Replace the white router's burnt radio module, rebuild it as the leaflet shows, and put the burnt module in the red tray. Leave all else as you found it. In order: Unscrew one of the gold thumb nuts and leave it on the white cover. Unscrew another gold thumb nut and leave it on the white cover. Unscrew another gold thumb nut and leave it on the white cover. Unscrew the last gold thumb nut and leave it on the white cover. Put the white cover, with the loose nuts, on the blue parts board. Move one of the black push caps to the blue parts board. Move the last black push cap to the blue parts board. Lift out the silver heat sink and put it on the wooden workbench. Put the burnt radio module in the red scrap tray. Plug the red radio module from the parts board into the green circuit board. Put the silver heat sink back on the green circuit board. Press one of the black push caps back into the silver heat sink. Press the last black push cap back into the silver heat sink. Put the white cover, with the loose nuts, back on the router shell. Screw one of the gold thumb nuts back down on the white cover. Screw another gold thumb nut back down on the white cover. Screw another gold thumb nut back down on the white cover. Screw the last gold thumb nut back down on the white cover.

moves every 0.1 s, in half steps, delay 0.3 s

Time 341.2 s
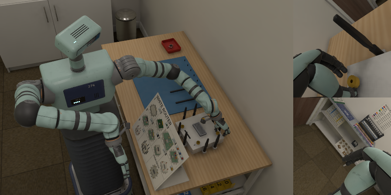C548 R482764392500600500540500408080t513490603i518589604m503590605e402695404 L615835486506599509417500555031t513483605i517439606m503439605e543775547

L470494491
L474496479
L472498473i501504499
L467498478i501505499
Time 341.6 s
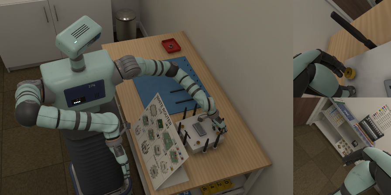C548 R482764392500600500540500408080t513490603i518589604m503590605e402695404 L610835487507599509417501555030t512481605i517437606m503439605e540775551

L481496485i500502500m501505500
L509496492m500507499
L530496496i500499500m500506499
L538496497m500502499
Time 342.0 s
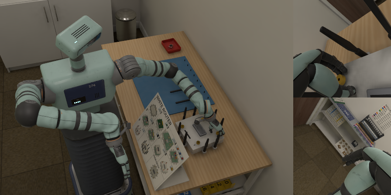C548 R483764392500600500540500408080t513490603i518589604m503590605e402695404 L604835482507599510417500555031t512481605i518440605m503435606e540777550

L533496504m500499500
L526496518
L519496525
L515496524
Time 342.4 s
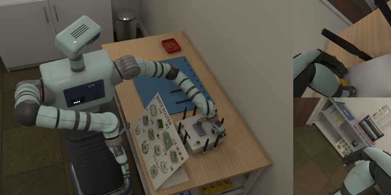C548 R482764392500600500540500408080t513490603i518589604m503590605e402695404 L611835481506599509417500555029t513482605i518440605m504441605e543776546

L498496513t497494499
L473496497t499496499
L464496491t500499500
hold
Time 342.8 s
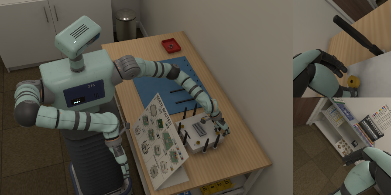C548 R482764392500600500540500408080t513490603i518589604m503590605e402695404 L615835486506599509417500555031t513483605i518439605m503440605e543775547

L492496500t501501500
hold
hold
hold
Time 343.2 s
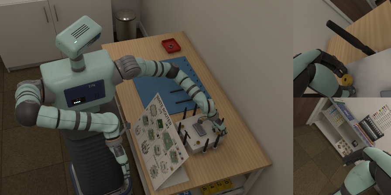C548 R482764392500600500540500408080t513490603i518589604m503590605e402695404 L610835484507599510416500555029t512481605i518439605m503440605e542776549

L506496487
L512494479502500500500
L516494497
L517494517
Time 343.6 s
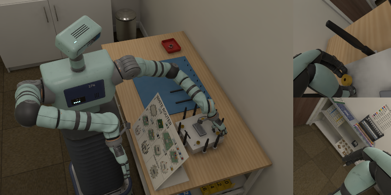C548 R483764392500600500540500408080t513490603i518589604m503590605e402695404 L610835484506599509417500555029t513482604i518439605m503440605e542776547

L517496523t498496500
L512496522t497493499
L494496520t498493499
L473496517t499497500
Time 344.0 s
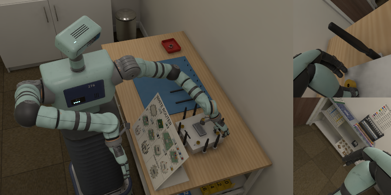C548 R482764392500600500540500408080t513490603i518589604m503590605e402695404 L614835484506599510416500555035t515487605i518439605m503440605e543775546

L465496509t500500501
L469496498t500501500
L475496484t501501500
L475496474i500502500
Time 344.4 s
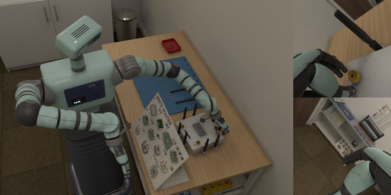C548 R483764392500600500540500408080t513490603i518589604m503590605e402695404 L612835488507599510417500555028t512480604i518439605m503440605e541774551

L471496475i500504500
L472496481
L494496489m501505499
L519496494m500506499
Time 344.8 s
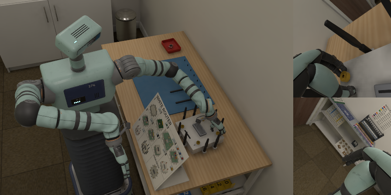C548 R483764392500600500540500408080t513490603i518589604m503590605e402695404 L607835484507599510416500555032t513481605i518438605m503436606e541776550

L534496498
L536496499m500501500
L530496511m500499500
L523496522
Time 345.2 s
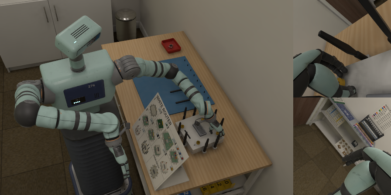C548 R482764392500600500540500408080t513490603i518589604m503590605e402695404 L608835481507599510417500555029t513481605i518440606m504441605e542776547

L517494525t497496499
L510496521t496493499m500499500
L491496518t497493499
L473496517t500498500
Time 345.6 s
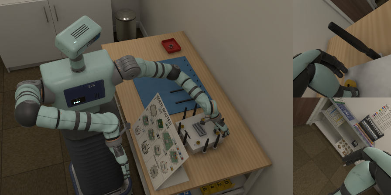C548 R482764392500600500540500408080t513490603i518589604m503590605e402695404 L614835484506599510416499555034t515487605i518440606m503440605e543775546

L467496508
L469496498t501501500
L473496485
L475496474
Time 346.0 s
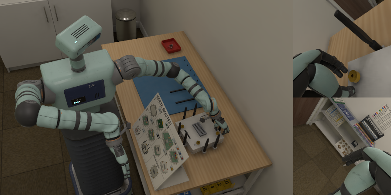C548 R483764392500600500540500408080t513490603i518589604m503590605e402695404 L612835488507599510417500555028t512481604i518440606m503439605e541774551

L471496475i500504499
L472496481
L494496489m501506499
L521496494m500506499
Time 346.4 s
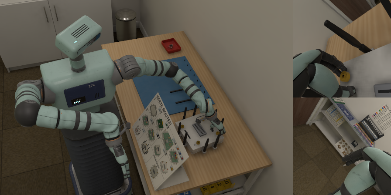C548 R483764392500600500540500408080t513490603i518589604m503590605e402695404 L607835484507599510416500555031t512481604i518439606m503436606e541776550

L536496497i500499500m500504499
L536496499m500501500
L530496511m500499500
L521496523
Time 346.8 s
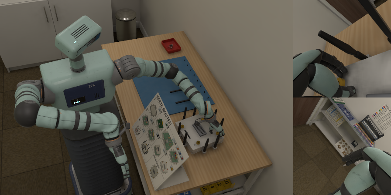C548 R482764392500600500540500408080t513490603i518589604m503590605e402695404 L609835481506599510417500555028t512481604i518440605m504441605e542776547

L517494525
L510496519t497493499m500499500
L484496503t498493499
L464496493t499498500
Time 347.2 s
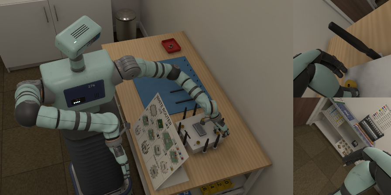C548 R482764392500600500540500408080t513490603i518589604m503590605e402695404 L614835484506599510416499555034t514487605i518439605m504440605e544775546

L470496493
Lt501501500
Lt501501500
L498496500
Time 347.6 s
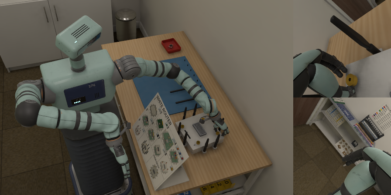C548 R483764392500600500540500408080t513490603i518589604m503590605e402695404 L611835484507599510417500555029t512481604i518439605m504440605e542775549

L498496500500498500500
L498496500500494500500
L498496500500490500500
L498496500500482500500
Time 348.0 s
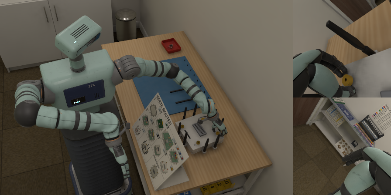C548 R482764392500600500540500408080t513490603i518589604m503590605e402695404 L610835484507599510416500555030t512482604i518439605m504440605e542775548

L498496498500474500500
L498496498500470498500
L498496500500468498500
L498498500500468500500
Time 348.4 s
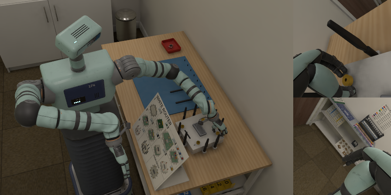C548 R482764392500600500540500408080t513490603i518589604m503590605e402695404 L611835484505599511411500545030t513482604i518439605m504440605e542778547

L498498500500468500500
L498498500500468500500
L498496500500470500500
L498496498502480500500
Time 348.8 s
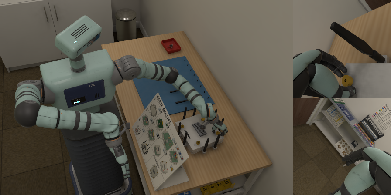C548 R482764392500600500540500408080t513490603i518589604m503590605e402695404 L611835484502599511402500520030t513482604i518439605m504440605e541782542

L498496500502488500500
L498496500500494500500
hold
hold
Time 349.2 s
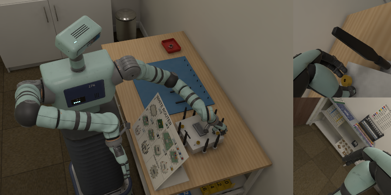C548 R482764392500600500540500408080t513490603i518589604m503590605e402695404 L611835484500599512400500504030t513482604i518439605m504440605e541785538

Lt500498500i500502500m500503500
Lt500496500i500504500m500505500
Li500504500
Lt500496500i500504500m500505500
Lt500497500i500504500m500505500
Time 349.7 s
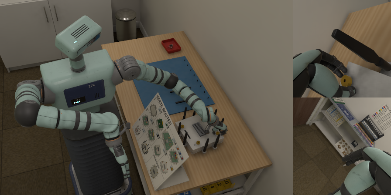C548 R482764392500600500540500408080t513490603i518589604m503590605e402695404 L611835484500599512400500502028t513481604i518440605m504441605e541785538

Lt500497500i500504500m500505500
Lt500497500i500504500m500503500
Lt500501500i500504500m500500499
Li500504500m500499499
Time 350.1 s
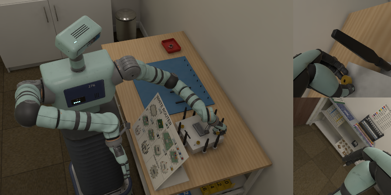C548 R482764392500600500540500408080t513490603i518589604m503590605e402695404 L611835484500599512400500502018t513477604i518445605m504447605e541785538

Lt500499500i499500500m500501500
Lt500494499i500503499m500504500
Lt501490498i500505498m500505499
L496496503500502500500t501493498i500504498
L496496503500514500500t501492498i499504498
L496496503500528498500
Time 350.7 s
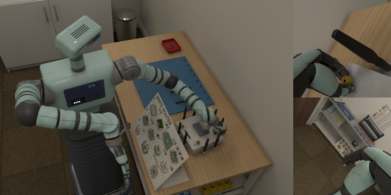C548 R482764392500600500540500408080t513490603i518589604m503590605e402695404 L611835484500599512400500502015t513475604i518449605m503447606e541785538

L496496503500536498500
L496496503500538500500t499491498i500505499m500504498
L496496503500536500500t499490497i500506498
L496496503500536500500t498490497i500507498m500505498
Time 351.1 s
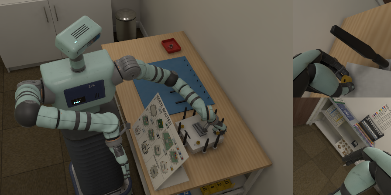C548 R482764392500600500540500408080t513490603i518589604m503590605e402695404 L611835484503599512402500520014t514475604i517449605m503448605e541782542

L496496503498536500500
L496496503498536500500m501505498
L496496503500538500500
L496496503500538500500
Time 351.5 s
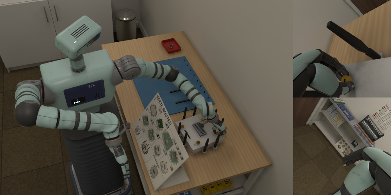C548 R482764392500600500540500408080t513490603i518589604m503590605e402695404 L610835484505599511411500546013t514474604i518450605m503448605e542777547

L497496505500536500500
L497496505500536500500
L497496505500538500500
L497496505498538500500
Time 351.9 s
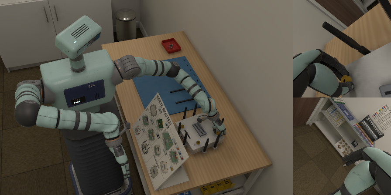C548 R482764392500600500540500408080t513490603i518589604m503590605e402695404 L610835484508599509428500569013t514474604i518450605m504448605e543772550

L499496504498536500500
L499494504500534500500
L498494502500522500500e505498493
Lt497491497
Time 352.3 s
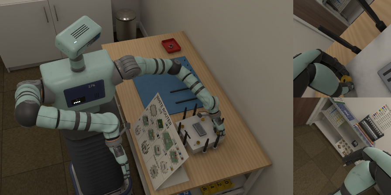C548 R482764392500600500540500408080t513490603i518589604m503590605e402695404 L610835484510599506449500586013t514474604i518450605m504448605e544769550

hold
hold
Lt498495499i500503499m500503499
Lt501500500i500500501m500501500
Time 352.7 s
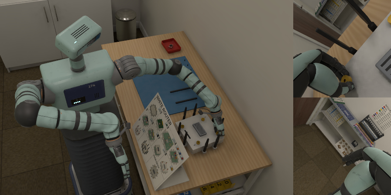C548 R482764392500600500540500408080t513490603i518589604m503590605e402695404 L610835484510599505458500591013t514474604i518450605m504448605e545769549

Lt500501500i500499500m500499500
Lt500501500i500498500m500498500
Lt499502500m500497500
Lt499503500i500497500m500497500
Lt499508500i500491500m500492500
Lt499506500
hold
Lt499502500
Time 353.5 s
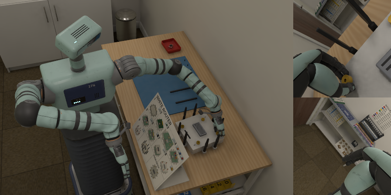C548 R483764392500600500540500408080t513490603i518589604m503590605e402695404 L610835484510599505458500591020t514478604i518446605m503444606e545769549

hold
hold
hold
hold
L496482501
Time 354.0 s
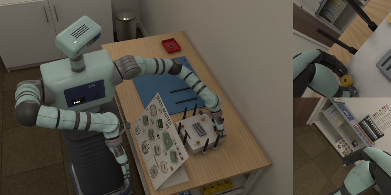C548 R482764392500600500540500408080t513490603i518589604m503590605e402695404 L610835484510599505458500591033t513483604i518438605m503438606e545769549

L495466505
L484460521500504500500
L469464540500508500500
L455478563500512500500
L443490578498514500500
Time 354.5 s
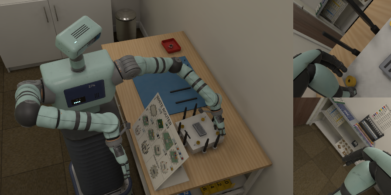C548 R483764392500600500540500408080t513490603i518589604m503590605e402695404 L609830486510599505459500591033t513483604i518438605m503438606e545765553

L440496582498514502500
L443498578500514502500
L458500557500512502500
L476500533
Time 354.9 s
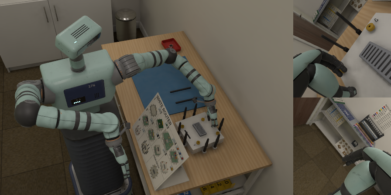C548 R482764392500600500540500408080t513490603i518589604m503590605e402695404 L598828501511599503468500595033t513483604i518438605m503438606e535761567

L487500517500504502500
L495498505500502500500
hold
hold
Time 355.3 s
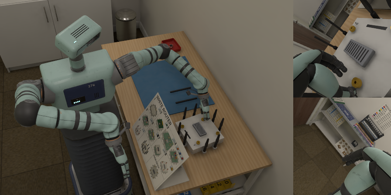C548 R482764392500600500540500408080t513490603i518589604m503590605e402696404 L592828510510599503474500596033t513483604i518438605m503438606e529761573

L498510498
L497524496
L499530496
L498528500
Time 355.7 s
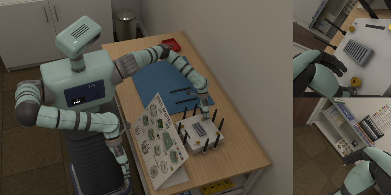C548 R482764392500600500540500408080t513490603i518589604m503590605e402695404 L592829510510599503474500597033t513483604i518438605m503438606e529762573

L498516500
hold
hold
hold
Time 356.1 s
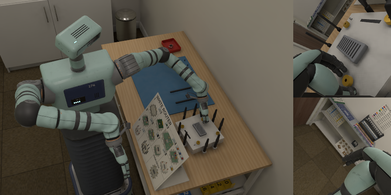C548 R483764392500600500540500408080t513490603i518589604m503590605e402695404 L592836509510599503474500597033t513483604i518438605m503438606e529766571

Lt500497500i500502500m500504500
Lt500495500i500505500m500506500
Lt500495500
Lt500496500i500505500m500506500
Lt500496500i500505500m500506500
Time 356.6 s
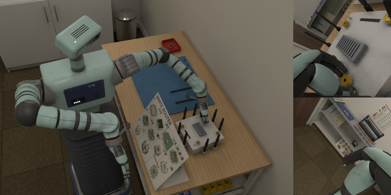C548 R482764392500600500540500408080t513490603i518589604m503590605e402695404 L592836509510599503474500596028t513481604i518440605m503441606e529766571

Lt500496500i500505500m500506500
Lt500496500i500505500m500506499
Lt500501500i500505500m500502499
Lt500498499i500501499m500502499
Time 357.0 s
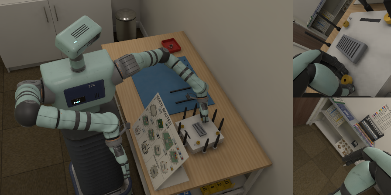C548 R482764392500600500540500408080t513490603i518589604m503590605e402695404 L592835509510599503474500597017t513477604i518446605m503448606e529766571

Lt500493498i499503499m500502499
Lt501488497i499504498m500503499
L496496501498500502500t501488497i499506498
Lm500504498
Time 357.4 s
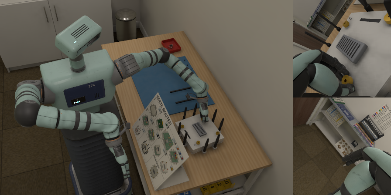C548 R482764392500600500540500408080t513490603i518589604m503590605e402695404 L592836509510599503474500597016t513477604i518448605m503449605e529766571

L498496500500500500500t500492498m500504499
Lt500494499i500505499m500503499
hold
Lt500493498
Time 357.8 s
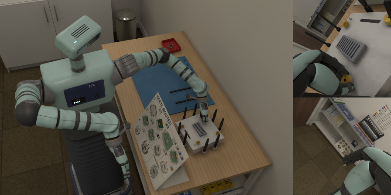C548 R482764392500600500540500408080t513490603i518589604m503590605e402695404 L592836509509600502474500597014t513475604i517448605m503450605e529766571

L496494503
L498486502
L500478502
L508478513
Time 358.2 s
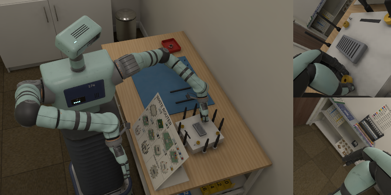C548 R482764392500600500540500408080t513490603i518589604m503590605e402695404 L592835509509600503474500597014t513475604i518448605m503450605e529766571

L515482526
L517488525
L512494520
L506496511
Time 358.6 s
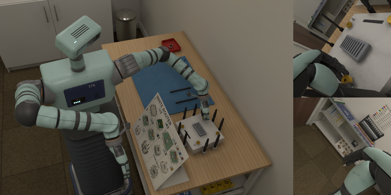C548 R482764392500600500540500408080t513490603i518589604m503590605e402695404 L594832512509600502474500597014t513475604i518448605m503450605e529765572

hold
hold
hold
L498502500
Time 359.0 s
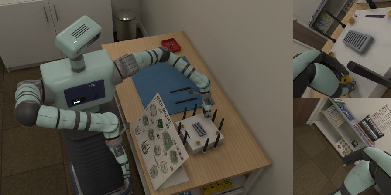C548 R482764392500600500540500408080t513490603i518589604m503590605e402695404 L596831514509600502474500597014t513475604i518448605m503450605e529765571

L500508500498500500500
L500510500
L498508500
L496506501
L496504501
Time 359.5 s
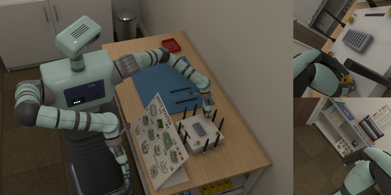C548 R482764392500600500540500408080t513490603i518589604m503590605e402695404 L597834514509600502474501597014t513475604i518448605m503450605e529767571

Lt499493498m501502499
hold
hold
L498498502500514500500
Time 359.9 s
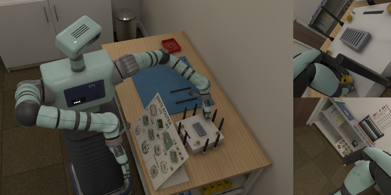C548 R482764392500600500540500408080t513490603i518589604m503590605e402695404 L597835514509600502474501596014t513476604i518448605m503450605e529768570

L498498502500530500500
L496496501500536500500
L496496501500536500500t500492498i500505498m500503499
L498496502500536500500t501491498
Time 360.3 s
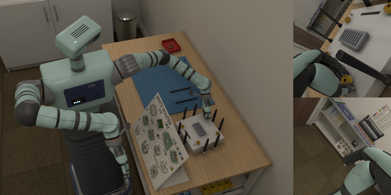C548 R482764392500600500540500408080t513490603i518589604m503590605e402695404 L597835514509600501485501599014t512475604i518448605m504449605e530769568

L498496502500538500500
L498496500500536500500t500493499i500504499
L496496501500534500500t500493498i500505498
L498496500500520500500
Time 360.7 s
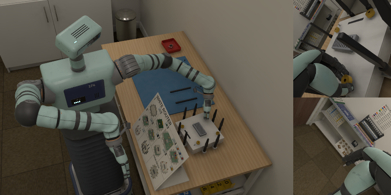C548 R482764392500600500540500408080t513490603i518589604m503590605e402695404 L597835515509600498516501599014t513475604i518448605m503449605e534771563

L498496500500506500500t500492498i499504499
hold
hold
Lt500496499i500502499m500501499
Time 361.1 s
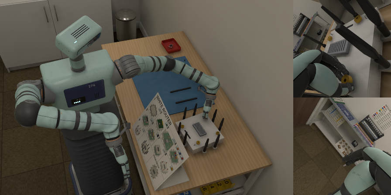C548 R483764392500600500540500408080t513490603i518589604m503590605e402695404 L597835515508600496529501596014t513476604i518448605m503450605e536772560

Lt500500499i501500500m500501500
Lt500501500i501499500m500499500
Lt500502500i500498500m500498500
Lt500502500i500498500m500497500
Lt500503500i500497500m500497500
Lt500505500i500495500m500492500
Lt500503500i500495500
hold
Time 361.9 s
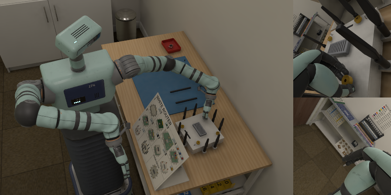C548 R482764392500600500540500408080t513490603i518589604m503590605e402695404 L597835515508600496528501596020t513479604i518445605m503447605e536772560

hold
L491496498i499499500
L482496489502502498500
L489496484501502496500
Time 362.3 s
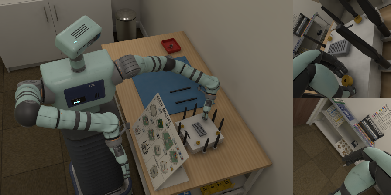C548 R482764392500600500540500408080t513490603i518589604m503590605e402695404 L597835515508600496528501596029t513482604i518441605m503440605e536772560

L510496486
L522496488t499497500
L522496488
L516496499t498494500
